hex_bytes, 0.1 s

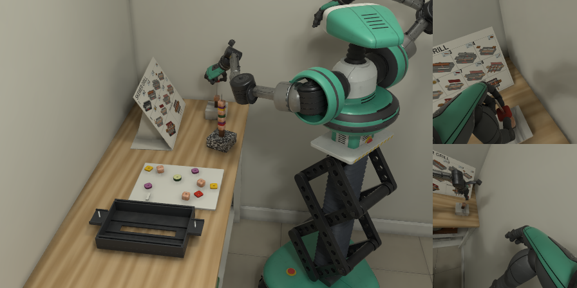R 463 706 1927, 0 100 0, -66 0 75, 96, tips 15 -12 123, 21 106 124, 4 106 125, -13 107 122, -28 104 102. L -3 1000 2012, 15 92 36, 98 -10 -16, 13, tips 18 -27 107, 18 -65 106, 6 -45 62, -10 -43 56, -22 -42 51. Base. Camera 1182, 0 56 83, 100 1 0

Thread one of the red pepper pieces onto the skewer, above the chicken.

8008008008008008000008008008008008008008008008008008008008008008007CE7F3868800800800FFF800800800800800800800800800800800800800800800800800800
